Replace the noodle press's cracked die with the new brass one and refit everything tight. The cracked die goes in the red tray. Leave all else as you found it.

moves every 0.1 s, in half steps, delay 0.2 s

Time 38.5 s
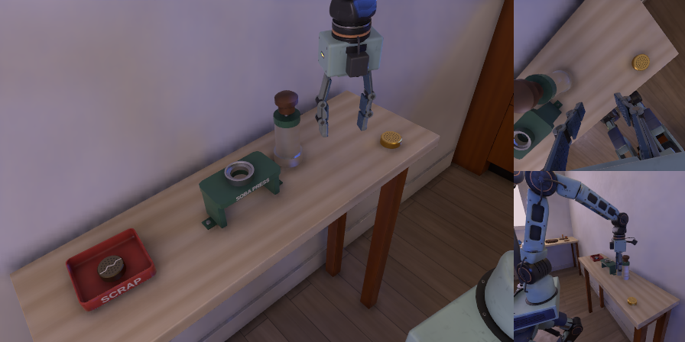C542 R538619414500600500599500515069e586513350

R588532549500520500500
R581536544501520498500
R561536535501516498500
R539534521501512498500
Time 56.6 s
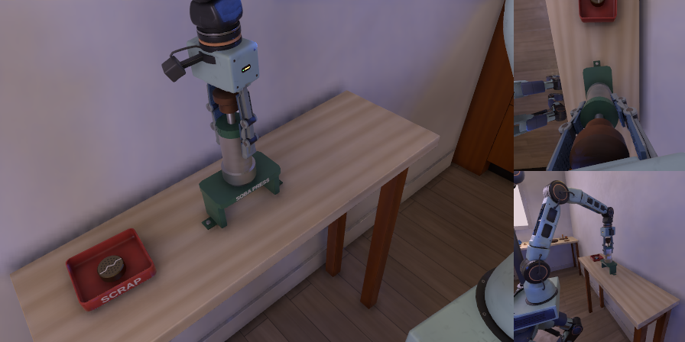C542 R483608391500600500434500575052e554517341

R499500497500610500500
R499500497500604500500
R499500497500588500500
R499500497500568500500
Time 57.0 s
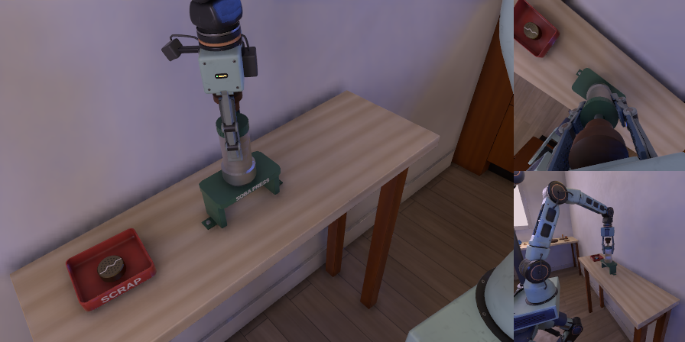C542 R483608391500600500510500600052e552517339

R499500497500536500500
R499502497500512500515
hold
hold
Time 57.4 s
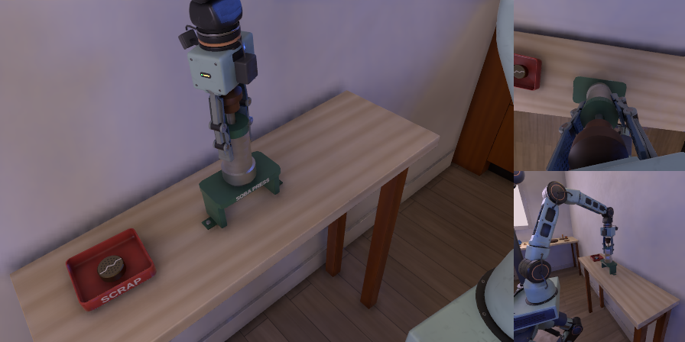C542 R483608391500600500549500587052e550517337

hold
R501498503500494500500
R499500502500470500500
R500500500500440500500
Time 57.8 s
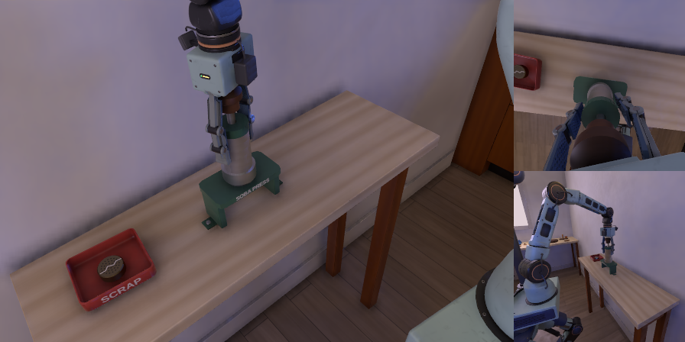C542 R483608390500600500549500587068e550517337

R500500500500416500500
R500500500500400500500
R499500502500392500500e512500518
R500500500500392500500
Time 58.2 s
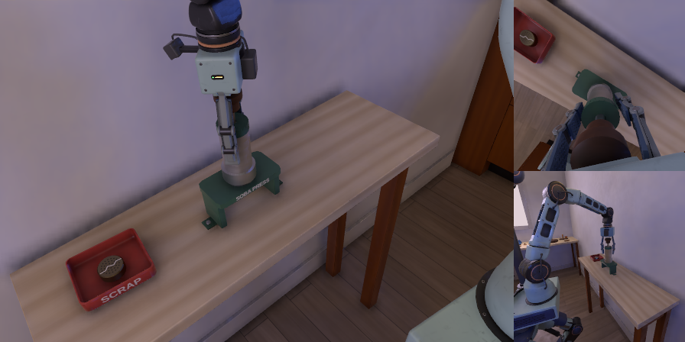C542 R483608390500600500500500600068e551517338

R502500501500392500500
R500500500500390500500
R500500500500390500500
R500500500498392499500
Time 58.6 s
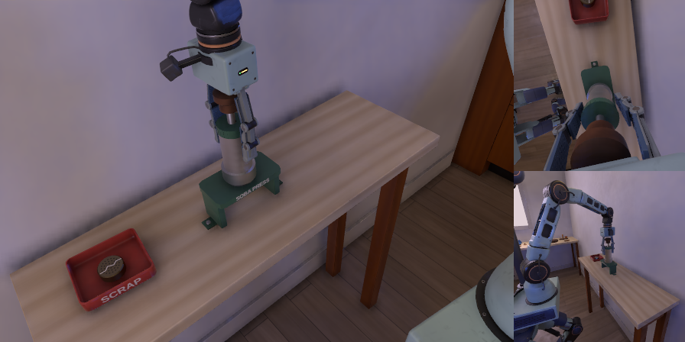C542 R483608390500600500426500568068e554517341

R500500500498392499500
R500500500500392500500
R500500500500392500500
R500500500500390500500
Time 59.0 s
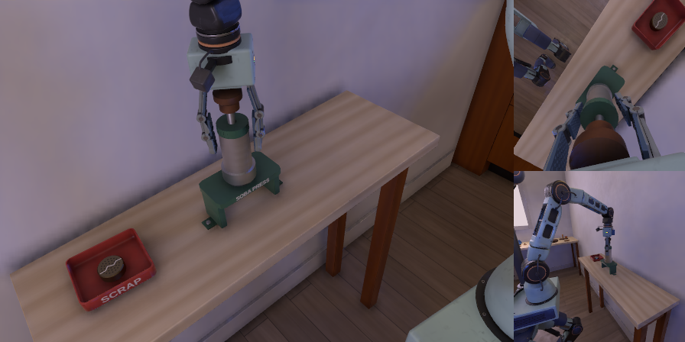C542 R483608391500600500400500491068e555517344

R500502500500392500500
R500500500500392500500
R500500500500392500500
R500500500500390500500
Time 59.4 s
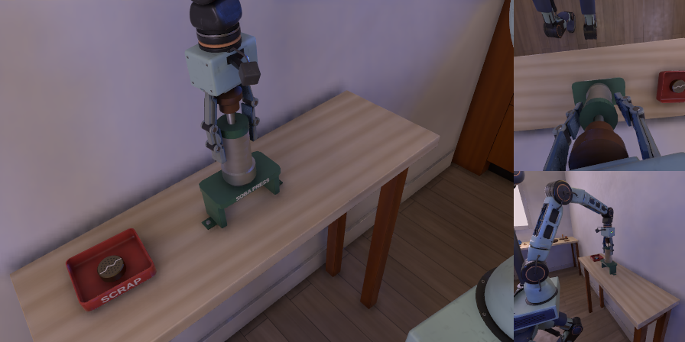C542 R483608390500600500439500421068e557517347

R500500500500392500500
R500500500501390498500
R500502500501392498500
R500500500498390499500
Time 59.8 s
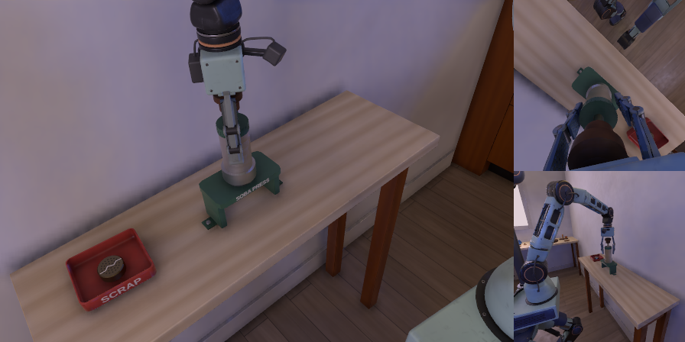C542 R483608390500600500517500402068e559518349

R502500501498392499500e512506523
R500500500500392500500
R500500500500392500500
R500500500500390500500
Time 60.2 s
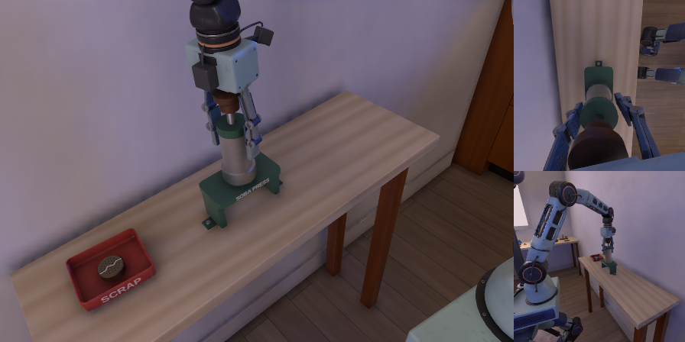C542 R483608390500600500585500447068e561519354

R500500500500392500500
R500502500498396499500
R500500500500414500500
R500500500500434500500
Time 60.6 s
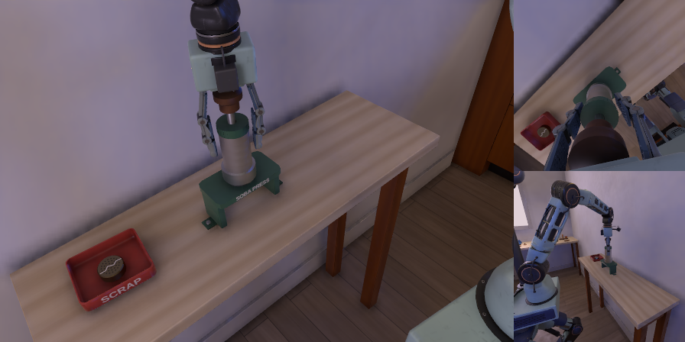C542 R483608390500600500596500526068e563520358

R500500500500464500500
hold
R500500500
R500500500500502500460
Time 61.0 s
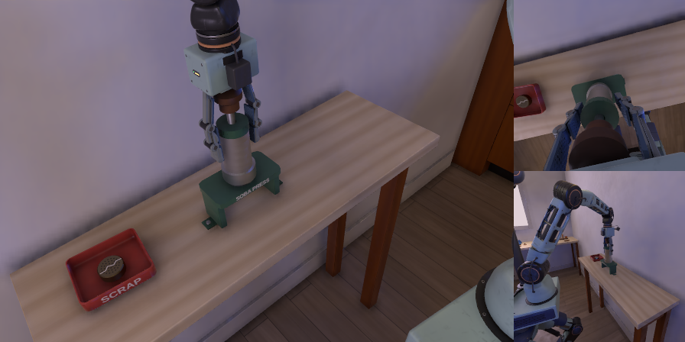C542 R483608391500600500578500563068e564521361

R500500500500500500460
R500500500500500500460
R500500500500500500460
R498500499500500500490
